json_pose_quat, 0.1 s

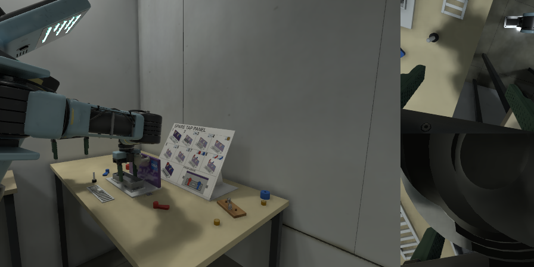R 535 -15 45, -1 -4 -100, 97 -24 0, 55. L 405 195 146, -1 0 -100, -99 17 1, 110. Base. Camera -74 -770 376, 84 52 -14, 53 -85 1
{"right": {"position": [0.535, -0.015, 0.045], "rotation": [0.013, 0.786, 0.617, -0.015], "gripper": 0.055}, "left": {"position": [0.405, 0.195, 0.146], "rotation": [0.002, 0.644, -0.765, -0.004], "gripper": 0.110}, "base": [0.000, 0.000, 0.000]}

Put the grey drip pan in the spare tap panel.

{"right": {"position": [0.536, -0.012, 0.039], "gripper": 0.050}}
